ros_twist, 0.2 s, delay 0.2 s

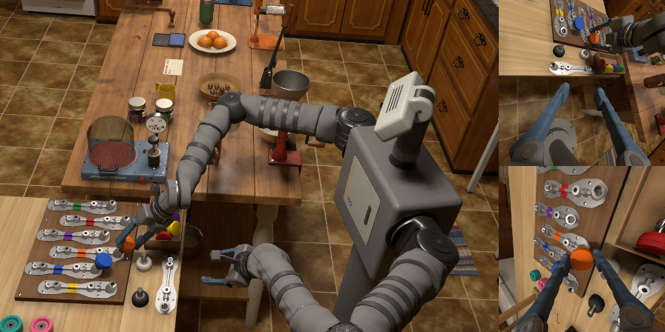R 694 -205 21, 56 -11 -82, -82 -24 -53, 46. L 485 10 122, 40 -58 -70, -45 -80 40, 53. Camera 712 994 1346, -22 -73 -65, -97 21 9

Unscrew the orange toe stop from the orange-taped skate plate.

right_twist: {linear: {x: 0.000, y: 0.000, z: 0.005}, angular: {x: -1.24, y: 0.26, z: 1.80}}
right_gripper: {position: 0.037}
left_twist: {linear: {x: 0.000, y: 0.000, z: 0.000}, angular: {x: 0.00, y: 0.00, z: 0.00}}
left_gripper: {position: 0.053}
